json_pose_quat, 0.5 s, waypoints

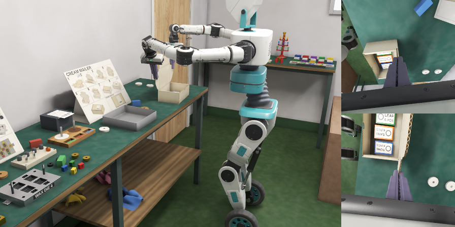R 582 -148 175, 0 13 -99, 100 -3 0, 2. L 579 144 173, 2 -47 -88, 100 5 0, 2. Base. Camera -223 2063 696, 32 -88 -34, -94 -35 1
{"right": {"position": [0.582, -0.148, 0.175], "rotation": [0.047, -0.715, -0.696, -0.049], "gripper": 0.002}, "left": {"position": [0.579, 0.144, 0.173], "rotation": [0.175, 0.669, 0.703, -0.166], "gripper": 0.002}, "base": [0.000, 0.000, 0.000]}

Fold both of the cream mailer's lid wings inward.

{"right": {"position": [0.558, -0.140, 0.173], "rotation": [0.029, -0.879, -0.471, -0.067], "gripper": 0.000}, "left": {"position": [0.549, 0.135, 0.171], "rotation": [0.222, 0.445, 0.861, -0.108], "gripper": 0.000}}
